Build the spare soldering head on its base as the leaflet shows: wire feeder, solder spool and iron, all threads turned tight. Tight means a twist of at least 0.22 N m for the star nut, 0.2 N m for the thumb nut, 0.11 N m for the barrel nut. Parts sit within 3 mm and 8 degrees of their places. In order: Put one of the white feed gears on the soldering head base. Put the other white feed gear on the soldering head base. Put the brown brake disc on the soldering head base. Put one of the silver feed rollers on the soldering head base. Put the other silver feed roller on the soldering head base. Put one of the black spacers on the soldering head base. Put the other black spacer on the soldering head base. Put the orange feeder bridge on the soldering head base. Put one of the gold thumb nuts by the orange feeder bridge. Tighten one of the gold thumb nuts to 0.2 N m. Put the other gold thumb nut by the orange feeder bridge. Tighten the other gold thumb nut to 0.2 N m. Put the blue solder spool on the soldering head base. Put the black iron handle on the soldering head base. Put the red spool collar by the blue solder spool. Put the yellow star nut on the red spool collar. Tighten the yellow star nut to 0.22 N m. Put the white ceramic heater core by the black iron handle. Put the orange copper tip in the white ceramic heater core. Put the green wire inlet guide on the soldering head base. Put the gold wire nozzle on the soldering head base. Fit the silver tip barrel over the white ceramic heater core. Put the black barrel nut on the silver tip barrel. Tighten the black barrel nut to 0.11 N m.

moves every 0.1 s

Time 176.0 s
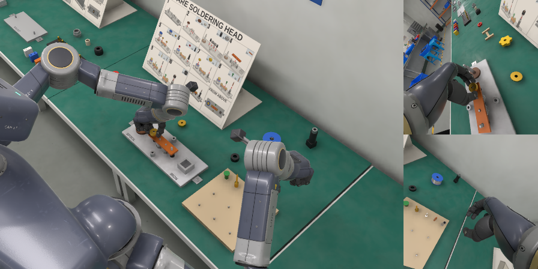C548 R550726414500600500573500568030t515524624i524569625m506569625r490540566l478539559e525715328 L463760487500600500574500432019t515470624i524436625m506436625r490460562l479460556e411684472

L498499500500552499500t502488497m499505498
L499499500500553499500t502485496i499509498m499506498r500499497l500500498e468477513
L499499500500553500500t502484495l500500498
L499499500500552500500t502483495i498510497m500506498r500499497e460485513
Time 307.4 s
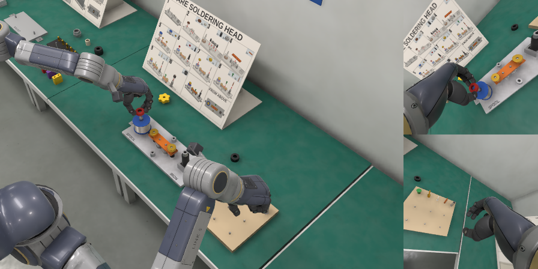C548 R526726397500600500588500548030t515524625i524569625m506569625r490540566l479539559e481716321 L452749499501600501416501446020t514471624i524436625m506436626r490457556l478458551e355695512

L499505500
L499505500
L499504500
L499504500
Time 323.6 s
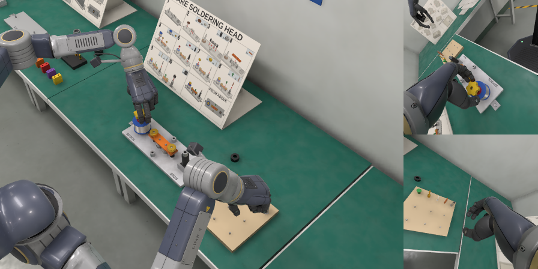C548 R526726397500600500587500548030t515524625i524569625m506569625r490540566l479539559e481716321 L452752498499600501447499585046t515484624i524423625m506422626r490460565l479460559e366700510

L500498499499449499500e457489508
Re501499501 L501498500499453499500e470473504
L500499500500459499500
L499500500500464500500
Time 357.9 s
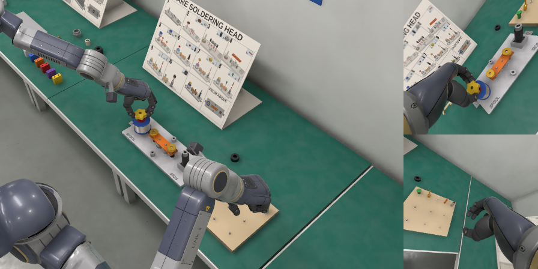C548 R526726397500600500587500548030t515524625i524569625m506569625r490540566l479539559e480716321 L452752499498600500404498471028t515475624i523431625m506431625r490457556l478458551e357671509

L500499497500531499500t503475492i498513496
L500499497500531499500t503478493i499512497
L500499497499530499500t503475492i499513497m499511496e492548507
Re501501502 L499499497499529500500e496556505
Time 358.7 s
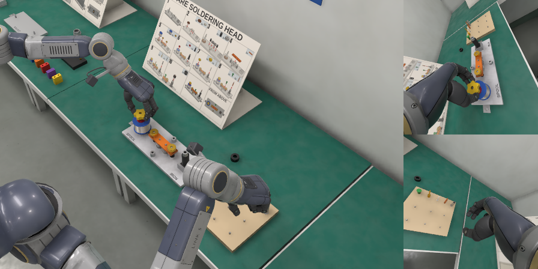C548 R526726397500600500587500548030t515524625i524569625m506569625r490540566l479539559e480716321 L453752499500600501412500547028t517475624i524431625m505433625r490457556l478458551e353699512

L498499497500519501500
L498499497499519501500
L498499497499519501500t498475492
L498499496500519500500
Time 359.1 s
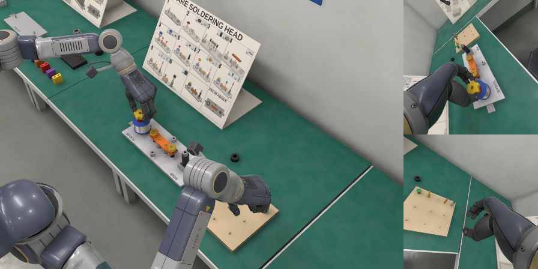C548 R526726397500600500588500548030t515524625i524569625m506569625r490540566l479539559e480716321 L453752499500600500428500569028t519475624i524431625m505433625r490457556l478458551e359702511

L498499496500519500500e518499497
L498499497500519501500t496475492
L498499497500519501500
L499499498500519500500
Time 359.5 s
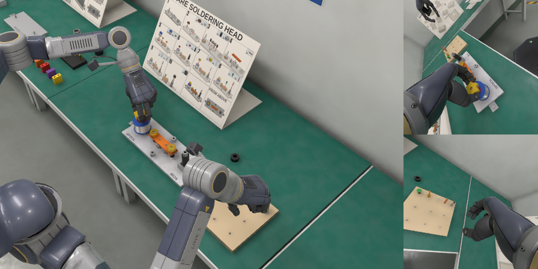C548 R526726397500600500587500548030t515524625i524569625m506569625r490540566l479539559e480716321 L452752498500600500450500586025t519475624i524434624m505435624r490457556l478458551e365702510

L500499499500519500500t495474491i498512497
L501499499500519501500
L501499498500519501500t492476492i499508498m501510497
L501499498500516500500e520495493
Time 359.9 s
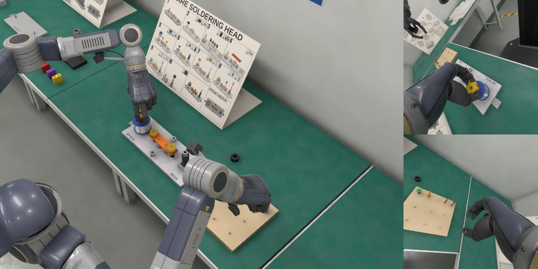C548 R526726397500600500587500548030t515524625i524569625m506569625r490540566l479539559e480716321 L452752498500600500475500597022t522473624i524436624m505435624r490457556l478458551e374702508

L500499497501510500500t488476492i499509498
L500499497
Lt487475491m501510496
Lt486474491i499509498
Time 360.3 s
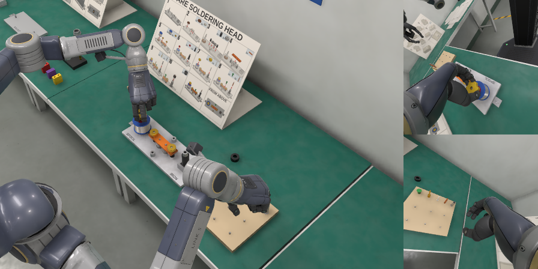C548 R526726397500600500587500548030t515524625i524569625m506569625r490540566l479539559e480716321 L452752498501600500479500598022t522473624i524436625m505435625r490457556l478458551e376701507

L500499498500503501500
L500499498500507501500
L501499498500511500500t486473490i498509497m501511496
L501499498501512500500
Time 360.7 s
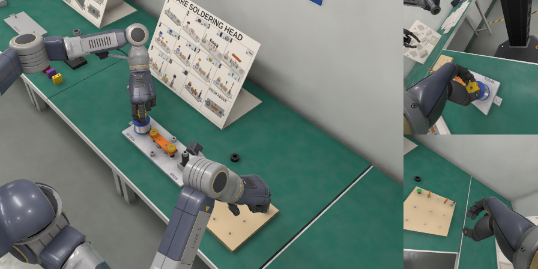C548 R526726397500600500587500548030t515524625i524569625m506569625r490540566l479539559e480716321 L452752498500600500489500599022t522473624i524436625m505435625r490457556l478458551e379701506

L500499497501511500500
hold
L501499497500504500500
hold
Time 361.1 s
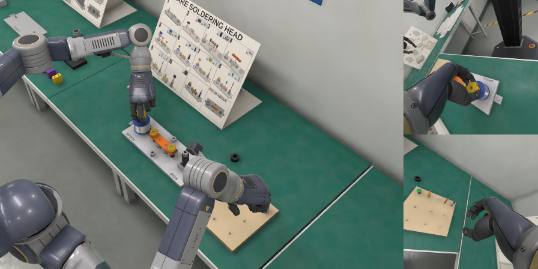C548 R526726397500600500587500548030t515524625i524569625m506569625r490540566l479539559e480716321 L452752498501600500496500600022t522473624i524436625m505435625r490457556l478458551e381700505

hold
L500499497500510501500
L500499497500517501500
L500499497501520500500
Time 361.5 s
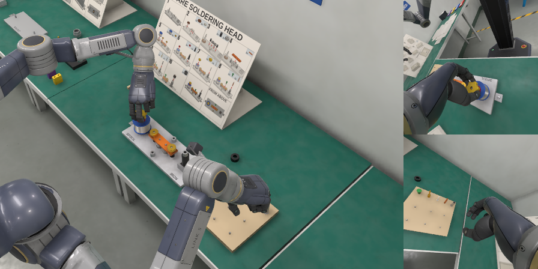C548 R526726397500600500588500548030t515524625i524569625m506569625r490540566l479539559e480716321 L452752498500600500511500599022t523473624i524436625m505435625r490457556l478458551e385700503

L500499497501519500500
L500499497500513500500
hold
hold
Ri500501501
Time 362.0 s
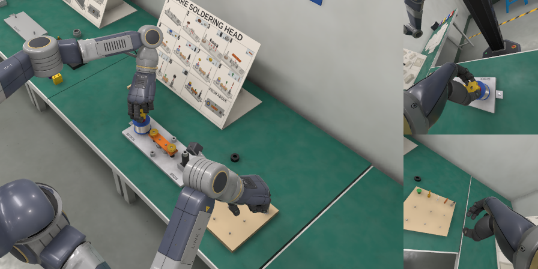C548 R526726397500600500587500548030t515524625i524569625m506569625r490540566l479539559e480716321 L452752498501600500523500597021t525472624i524435625m505436625r490457556l478458551e390699500

Rt500496501i500506502m500497498
Rt500485502i498518503m499484486
Rt500473500i495527500m499476469
Rt500471498i495528497m500479460
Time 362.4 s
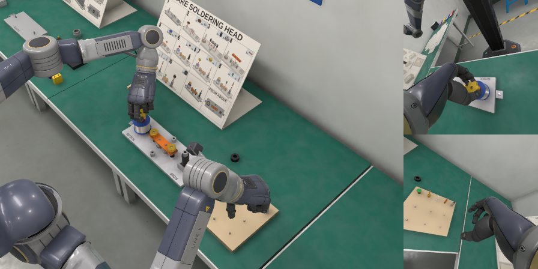C548 R526726397500600500587500548049t515506626i521591628m505548603r490540566l479539559e480716321 L452752498501600500523500597021t525472624i524435625m505436625r490457556l478458551e390699500

Rt500477497i494520496m501492468
Rm501500481
Ri497503499m501500491
Rm500499495
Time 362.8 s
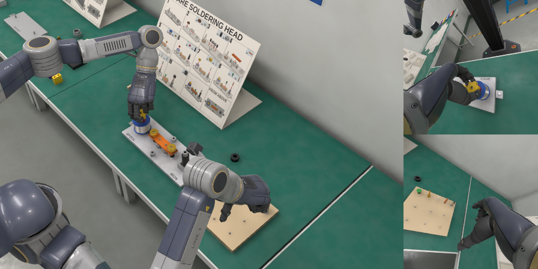C548 R526726397500600500587500548071t515488623i516605624m506544576r490540566l479539559e480716321 L452752498501600500523500597021t525472624i524435625m505436625r490457556l478458551e390699500

hold
L499499499500500500500
Ri500501500
hold
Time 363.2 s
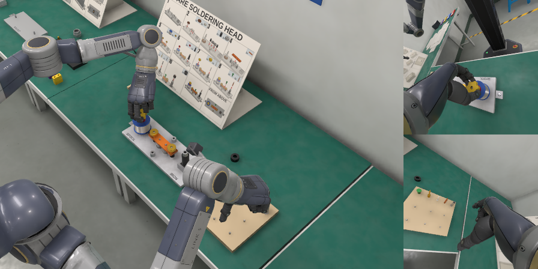C548 R526726397500600500588500548071t515488623i515606624m506544574r490540566l479539559e480716321 L452752498501600499521500598021t524472624i524435625m505435625r490457556l478458551e390699500

hold
R500501502500499500500t500506501i500498501 L499499497501503501500t486478492i499509497m501510496
R500503505500498500500t500515501i499490501 L499499497501504501500t494491498i500504499m501504499
R500505507500497500500t500515499i499488501 L499500497t500501500i500499500m500499500
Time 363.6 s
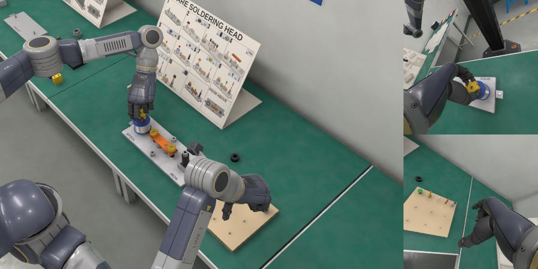C548 R526727399499600500586500550058t515498624i515598625m506544574r490540566l479539559e481716322 L452752498501600500523500597022t525472624i525435625m505435625r490457556l478458551e390699500

R500507509500496500500t500513495i500487498 Lt499502500i500498500m500498500
R501508511500495500500t500511488i500489490 Lt498503500i500496500m500496500
R501509513500494499500t501511484i501487482 L498499499501500500500t498504500i500495500m500495500
R501511516500493499500t501510487i501489485 L499494499500494500500t493511500i500490500m500488500r500500503l500501501
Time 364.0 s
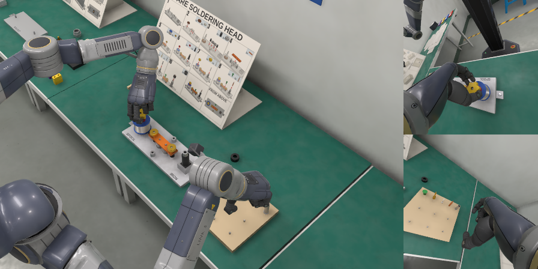C548 R527732404500600500582500557033t516514611i515580612m506544574r490540566l479539559e482718324 L452752498501600501523499597030t527476624i525430625m505431625r490457556l478458551e390699500

R502513518500492500500t501513493i501490492 L499489499500486500500t490513500i499491500m501490500r500501504l501502505
R502513518500492500500i502489498 L501485500500478500500t488512499i499493500r500502507l500501504
R501513518501492500500t501512499i501488500 L503483500500472500500t491505499l500501503e480497513
R502513518501492500500i501492500 L509487499500470500500t497499500m501499500r500500504l500500502e481497510
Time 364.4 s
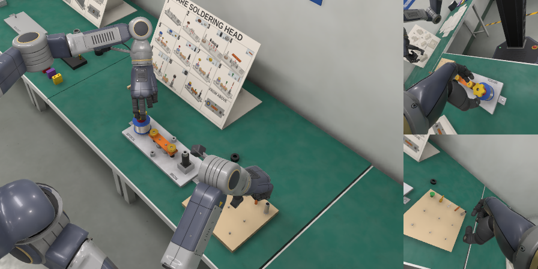C548 R528738412499600500574500567014t517527607i517567608m506543574r490540566l479539559e483721329 L454745498500600501487499599051t514488623i524422625m506422625r490459563l478460555e382698505

R502513518500492499500i501495500 L515493498500469500500r500500502e485502506
R502513519500492499500i501497500 L520498498500468500500t501497501r500500502l500500502e489504504
R502513518500492500500t499494500i500497499 L523501498500468500500r500500502e493502503
R502513518500492500500t500499499i501493498m500500498r500500499l500501499 L524503497500469500500r500500502l500500502e496500502
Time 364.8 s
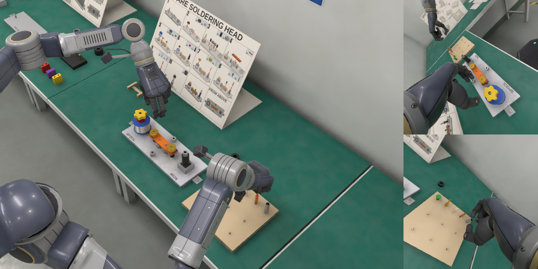C548 R530744421499600500565501576011t517528606i518563608m506543574r490540566l479539559e484723334 L464745497499600500442499581048t515485624i524422625m506422625r490459565l478460558e377699507

R502512518501492500500t501501500i500499500m501500500r500500501l500501500 L526503498500469499500
R502512517501492500500t501504499i500497499m500500499r500500499 L527504498500469499500r500501501
R502513517500493499500t500502501i499502501m500500501r500500501 L527505497500469499500
R502513516500493499500t500501500 L527505497501468499500l501501501e506489498
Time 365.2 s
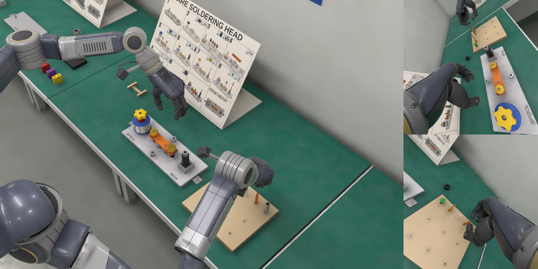C548 R531750429500600500555500583007t518531606i518561607m506543573r490540566l478540559e486724339 L476747496499600500410499545048t515485624i524422625m506422625r490460566l478460559e377698507

R501512515500493500500 L527505497501468500500
R501511513500494500500i500501500 L527505497501469500500
R501511511501495499500e502500508 L526504497501470499500
R501510509501496499500 L520503498501476499500
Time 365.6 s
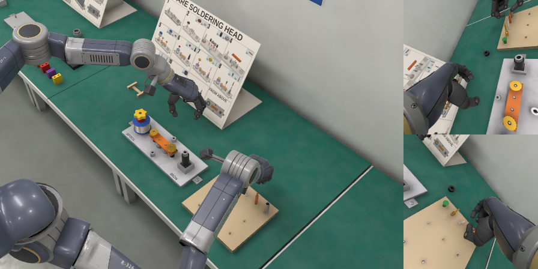C548 R532756435500600500548500588007t518531606i518562608m506543574r490540566l478540559e487725344 L488749495499600500400499500048t515485624i524422625m506422625r490460566l479461560e384691504

R500508507500497500500 L514502499501483499500
R499506505500498500500 L507501500501491500500
R499504503
R498502501
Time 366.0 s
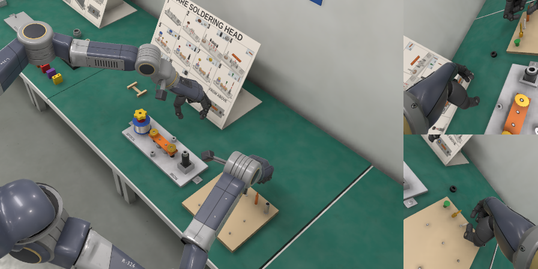C548 R532759436500600500545500589007t518531606i518562608m506543574r490540566l478540559e487726345 L492750495499600500401499488048t515485624i524422625m506422625r490460566l479461560e388689502

L498499500500500499500
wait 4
R499499500 L498500500
hold
hold
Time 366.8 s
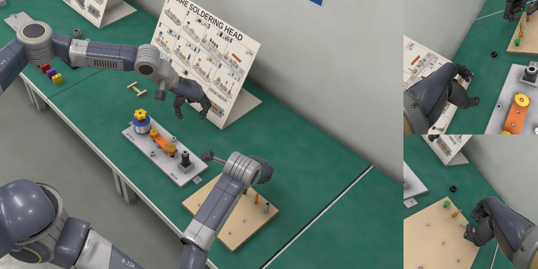C548 R532759436500600500545500589007t518531606i518562608m506543574r490540566l478540559e487726345 L491750495500600500401500488048t515485624i524422625m506422625r490460566l479461560e388689502

hold
R499506498
R499513497
R499515498
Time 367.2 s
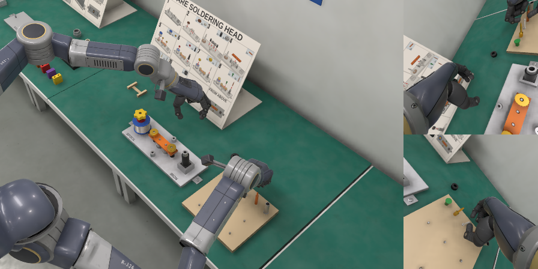C548 R532763436500600500545500589007t518531606i518562608m506543574r490540566l478540559e486728345 L491750495500600500401500488048t515485624i524422625m506422625r490460566l479461560e388689502

R499513499
R499507499
R499501500
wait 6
Rt500505500i500495500
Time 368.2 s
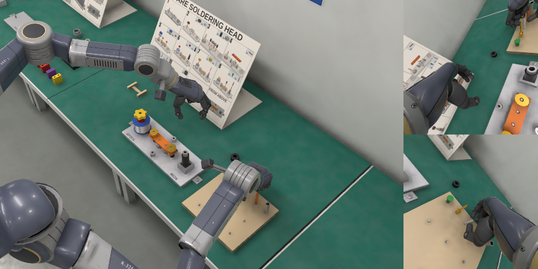C548 R532766436500600500545500589007t518531606i518562608m506543574r490540566l478540559e485729345 L491750495500600500401500488048t515485624i524422625m506422625r490460566l479461560e388689502

hold
hold
Ri501495500
Rt500501500i501495500
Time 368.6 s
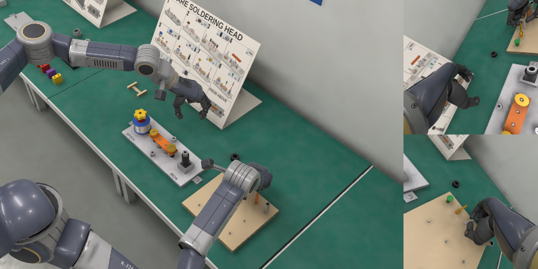C548 R532766436500600500545500589000t518536606i518558608m506543574r490540566l478540559e485729345 L491750495500600500401500488048t515485624i524422625m506422625r490460566l479461560e388689502

Rt500501500i501495500
Rt500502500i500495499
Rt500499500i500499500
Rt500501498i500498498r500500499
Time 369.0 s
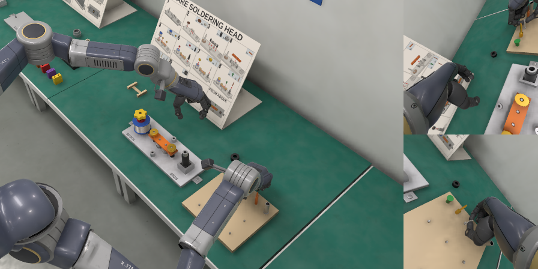C548 R532766436500600500545500589000t517536607i519553608m506543574r490540566l478540559e485729345 L491750495500600500401500488048t515485624i524422625m506422625r490460566l479461560e388689502

Rt501504497i501496497m500500497r500500497l500500498
Rt501507496i501494496l501500497
Rm500500497r500500497
Rm500500497r500500497l501501498
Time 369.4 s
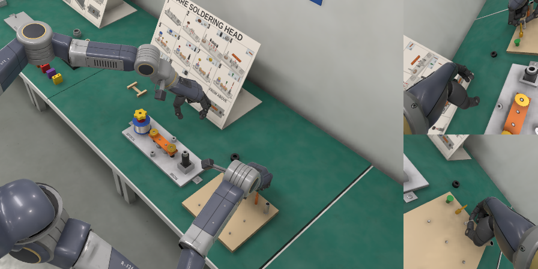C548 R532766436500600500545500589000t518537605i519552607m506543571r490540563l479540557e485729345 L491750495500600500401500488048t515485624i524422625m506422625r490460566l479461560e388689502

Ri501494497m500500497l501500498 L498499499
Rm500500497r500500497l500500498
Rm500500497l500500498
Rm500500497r500501497l500500498
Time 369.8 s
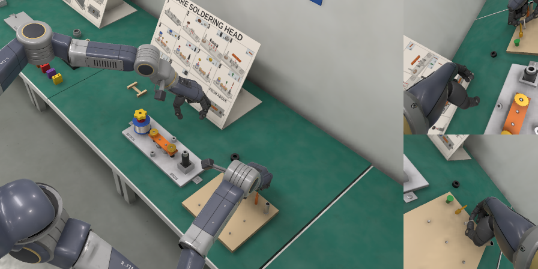C548 R532766436500600500545500589000t518537605i519552607m506543567r490540560l479540554e485729345 L491750495500600500401500488048t515485624i524422625m506422625r490460566l479461560e388689502

R498496500
R498492500m500500497r500501498l500501498
R499489500
R499488500t500503499i501496498m500501498r500501498
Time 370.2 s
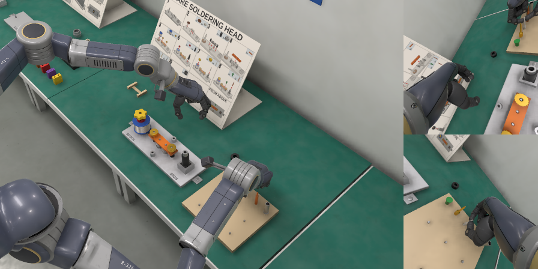C548 R532763436500600500546500589000t518537605i519552607m506544564r490541558l478541552e485728345 L491750495500600500401500488048t515485624i524422625m506422625r490460566l479461560e388689502

R498487500t500502500i500497499l500501499
R498486500m500501500r499502499
R498484501t500503499
R497482501t501504499i501496498e506489501
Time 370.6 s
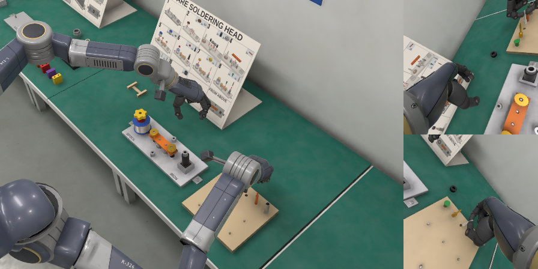C548 R532757436500600500545500589000t517537606i519552608m506544563r490543556l478542551e487726345 L491750495500600500401500488048t515485624i524422625m506422625r490460566l479461560e388689502

R495480502t501505498e506488501
R493478503e506489502
R489476506i501495497
R484474509501501499500
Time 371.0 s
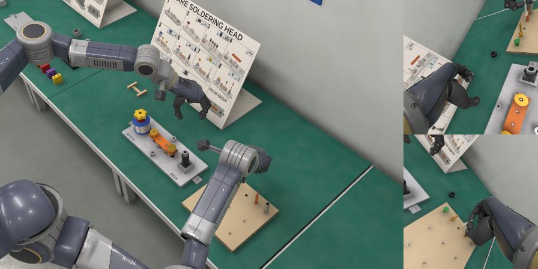C548 R529748437500600500546500589000t518537606i519552608m506545563r490543556l478542551e489721346 L491750495500600500401500488048t515485624i524422625m506422625r490460566l479461560e388689502

R475476514m500500499
R464481519501502499500
R456488524502502498500t501505498e503497513
R450496528502503498500i501494497e503500517
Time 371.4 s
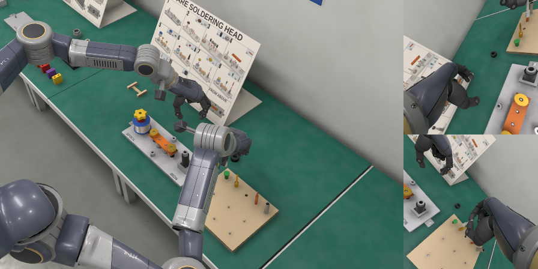C548 R515740446502600503548497588000t518537606i519552608m506545563r490543556l478542551e491719349 L491750495500600500401500488048t515485624i524422625m506422625r490460566l479461560e388689502

R448502529502503499500t501506497i501494496e502503523
R450505528502502499500t501507497i501493496e501504526
R458506524502502499500e500504524
R469508517502502499500
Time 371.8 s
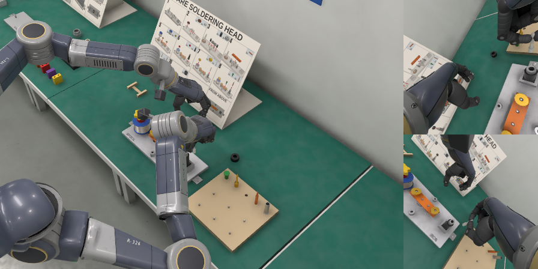C548 R494741458504600506551493586000t518537606i519552608m506545563r490543556l478542551e491720360 L491750495500600500401500488048t515485624i524422625m506422625r490460566l479461560e388689502

R481507510
R491503504
hold
hold
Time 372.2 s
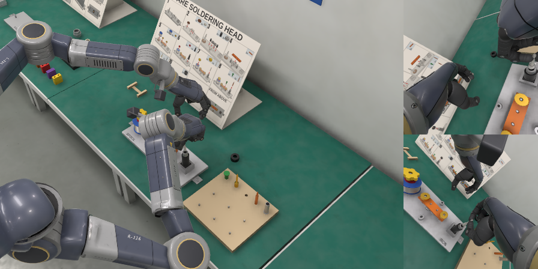C548 R489743461505600507552492585000t518537606i519552608m506545563r490543556l478542551e491722363 L491750495500600500401500488048t515485624i524422625m506422625r490460566l479461560e388689502

hold
hold
R500500499
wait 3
R500499499
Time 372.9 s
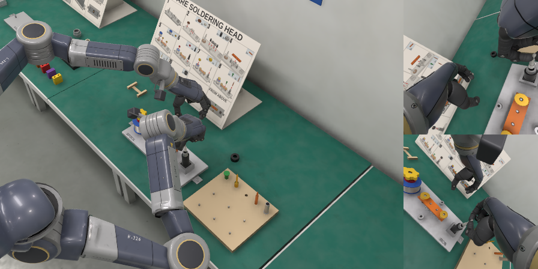C548 R489744460505600507552492585000t518537606i519552608m506545563r490543556l478542551e490722362 L491750495500600500401500488048t515485624i524422625m506422625r490460566l479461560e388689502

R500499499501500502500
R500500499502500503500
R500501499
R499502499
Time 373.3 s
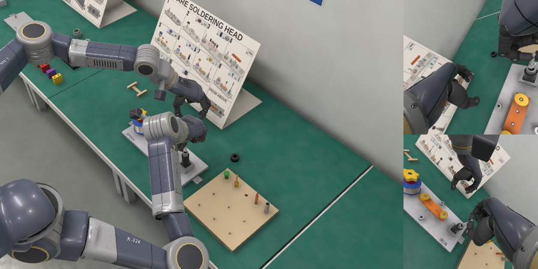C548 R489744460502600508552492585000t518537606i519552608m506545563r490543556l478542551e490723361 L491750495500600500401500488048t515485624i524422625m506422625r490460566l479461560e388689502

R498504499
R498503500
R499502500
hold
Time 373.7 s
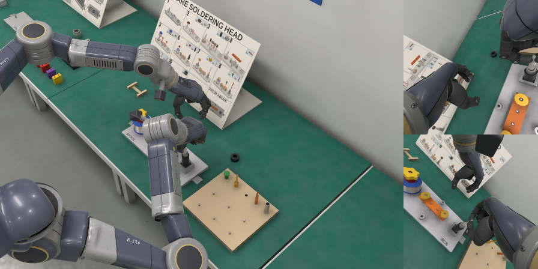C548 R489746460502600508552492585000t518537606i519552608m506545563r490543556l478542551e489724361 L491750495500600500401500488048t515485624i524422625m506422625r490460566l479461560e388689502

R499501499
R499501500
R499502500
R499503500
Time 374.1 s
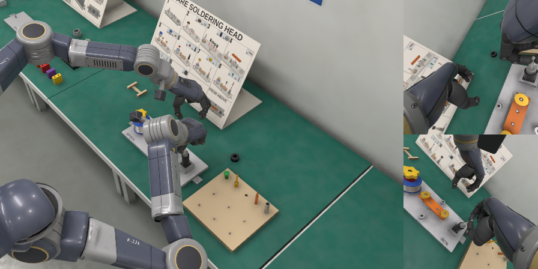C548 R489747460502600508552492585000t518537606i519552608m506545563r490543556l478542551e489725361 L491750495500600500401500488048t515485624i524422625m506422625r490460566l479461560e388689502

R499503499
R499503499
R499504500
R499503500
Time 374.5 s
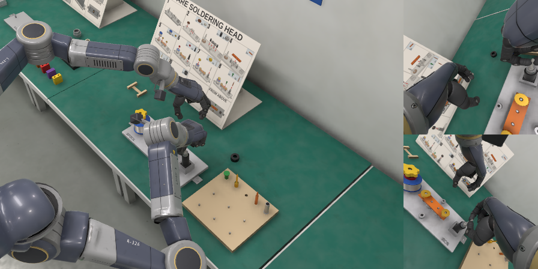C548 R489748460502600508552492585000t518537606i519552608m506545563r490543556l478542551e489726360 L491750495500600500401500488048t515485624i524422625m506422625r490460566l479461560e388689502

hold
R499501499
hold
hold
Rt500503498i500496498 L499490500
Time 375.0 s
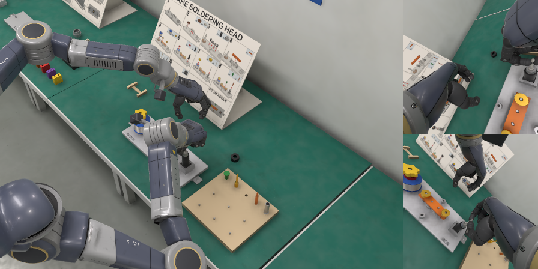C548 R489748460502600508552492585000t518537606i519552608m506545563r490543556l478542551e489726360 L491750495500600500401500488048t515485624i524422625m506422625r490460566l479461560e388689502

Rt500500501i500499500 L499481500e500489499
Rt500498500i500501500 L499478500
R499499499t500497500i500503500 L499480499
R499491500t500496501i500504500 L499488499
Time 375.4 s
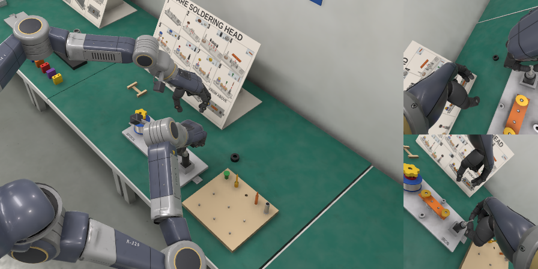C548 R489748460502600508552492585000t517535606i519553608m506545563r490543556l478542551e489726360 L491741495500600500401500488048t515485624i524422625m506422625r490460566l479461560e387685502

R501482499t500493501i499511500m500499503r500499502l500499501e506487504
R508480494m500499506r500498504l500500503
R518485487499500500500t500497500r500499503l500499503
R530494479498501501500m500500506r500499507l501498506 L499499499
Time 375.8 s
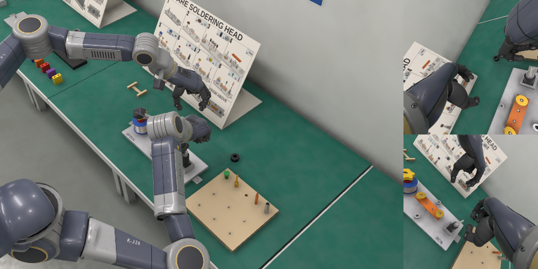C548 R494741457502600508552492585010t517529607i518564608m506543568r490541559l478541554e491722359 L491741495500600500401500488048t515485624i524422625m506422625r490460566l479461560e387684502

R538503474498501501500m500500506
R543508471498500500500l500500503e496501475
R546511470498500500500m500500503r500500502l500500502e496500476
R547512469498500500500e496500481
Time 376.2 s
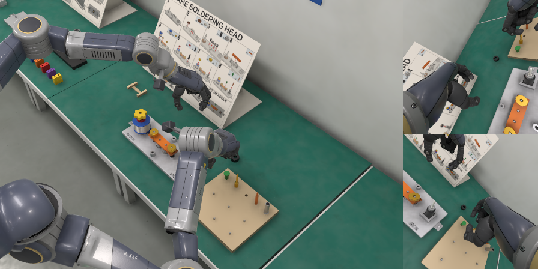C548 R513744445501600504553496585009t517529607i518564608m506543573r490541565l478540558e489722348 L491741495500600500401500488048t515485624i524422625m506422625r490460566l479461560e387684502

R546513469498500501500e496501485
R543513471498500500500e497500490
R538513474498500500500
R529513480
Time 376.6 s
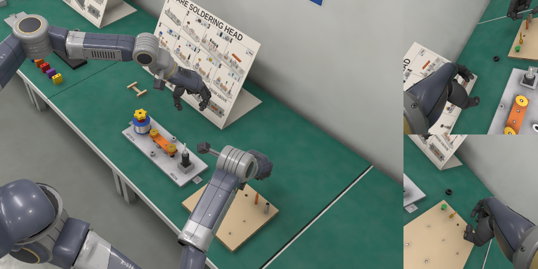C548 R533751432500600501553499585009t517529607i518564608m506543574r490541566l478539559e488722342 L491741495500600500401500488048t515485624i524422625m506422625r490460566l479461560e387684502

R519512487499501500500
R509507494 L498499500
hold
R498499500
